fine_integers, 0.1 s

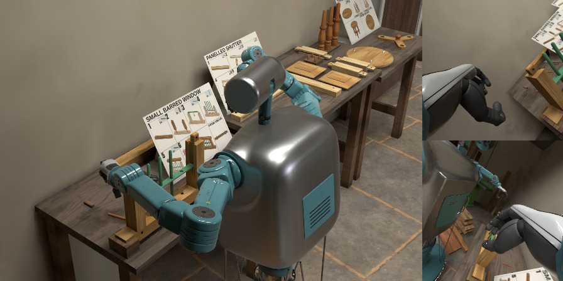R 346 -206 373, -23 31 -92, 2 95 31, 24, tips 15 27 125, 24 66 125, 6 67 125. L 362 402 352, 41 -11 -90, -87 23 -43, 28, tips 16 -17 107, 16 -77 107, 6 -44 74. Base. Camera -802 1293 1387, 55 -65 -52, -76 -65 0
34589,-20590,37280,186,-28716,-4610,2409,1494,2735,12459,2394,6630,12548,649,6657,12524,36152,40200,35203,-17234,22446,-5010,2837,1613,-1693,10656,1613,-7706,10739,641,-4354,7389,0,0,0

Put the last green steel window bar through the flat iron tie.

34610,-20596,37271,178,-28721,-4627,2466,1506,2709,12463,2396,6678,12550,646,6647,12525,36176,40195,35196,-17243,22458,-4986,2838,1622,-1697,10652,1612,-7694,10733,642,-4344,7323,1116,-6195,910
